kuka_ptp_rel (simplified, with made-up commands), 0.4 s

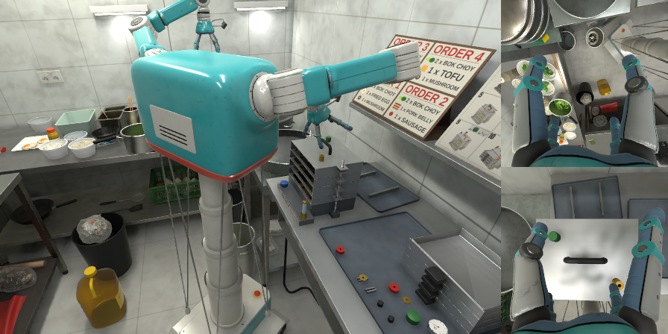R joints 89 56 -94 135 61 -89 -89, 388 -228 300, 41 -25 -88, -91 -22 -37, 126, tips 0 -72 123, 93 0 111, 0 71 123, -89 0 114. L joints 85 88 -54 99 -70 112 -54, 397 416 536, 0 0 -100, 0 -100 0, 126, tips 0 73 123, 73 0 123, 0 -73 123, -73 0 123. Torso joints 658. Base. Camera -541 -649 746, 65 56 -52, 65 -76 -2

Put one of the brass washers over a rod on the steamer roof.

R: PTP_REL {A1 -1.15, A2 5.39, A3 1.01, A4 1.70, A5 1.95, A6 2.26, A7 0.47}
R: GRIP(110.2)
R: SET_thumb({thumb_x 0.0, thumb_y 13.0, thumb_z 0.0})
R: SET_index({index_x 1.9, index_y 0.0, index_z -1.8})
R: SET_middle({middle_x 0.0, middle_y -12.0, middle_z 0.5})
R: SET_ring({ring_x -5.3, ring_y 0.0, ring_z -4.5})
L: PTP_REL {A1 0.11, A2 -0.06, A3 0.03, A4 0.17, A5 0.07, A6 0.06, A7 0.27}
